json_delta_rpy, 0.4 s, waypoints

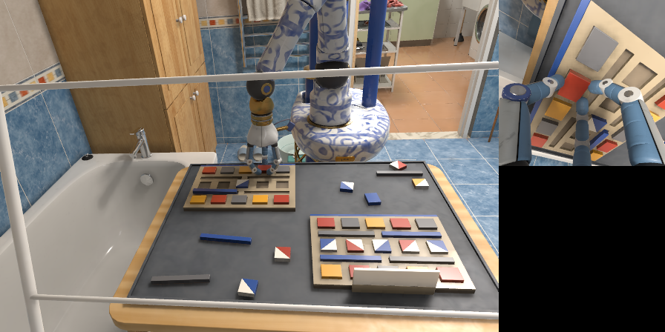R 346 -210 39, 2 -2 -100, 100 2 2, 31, tips 0 -35 147, 15 9 146, -15 9 146. Base. Camera 1232 -104 593, -84 -14 -52, -12 99 -8

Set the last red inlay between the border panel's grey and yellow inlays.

{"arm": {"position": {"x": 0.1, "y": 0.0, "z": -0.5}, "rotation": {"roll": 0.3, "pitch": 0.2, "yaw": 0.0}, "grip": 0.23, "thumb": {"thumb_x": 0.0, "thumb_y": -3.0, "thumb_z": 0.0}, "index": {"index_x": 0.9, "index_y": 0.9, "index_z": 0.0}, "middle": {"middle_x": -1.1, "middle_y": 1.0, "middle_z": 0.1}}, "base": {"forward": 0.0, "left": 0.1, "turn_left": 0.0}}
